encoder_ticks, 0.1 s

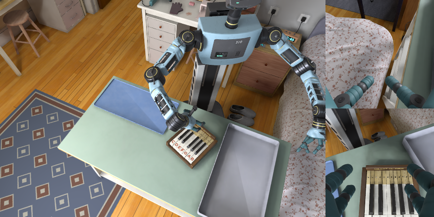R joints 66 49 -57 73 113 -110 -9, 461 -237 210, -43 53 -73, 78 62 0, 80, tips 19 -48 131, 19 48 131, -19 48 131, -19 -48 131. L joints 38 51 -35 79 -121 48 -90, 663 367 125, 70 -15 -69, -20 -98 0, 112, tips 19 88 119, 19 -88 119, -19 -17 132, -19 17 131. Torso joints 736. Base. Camera 1061 -457 1254, -55 5 -83, 9 100 0
2797,2600,1396,2882,3339,799,1948,80,19,-48,131,19,48,131,-19,48,131,-19,-48,131,2481,2630,1655,2952,670,2590,1029,112,19,88,119,19,-88,119,-19,-17,132,-19,17,131,736,0,0,2048

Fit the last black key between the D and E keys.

done
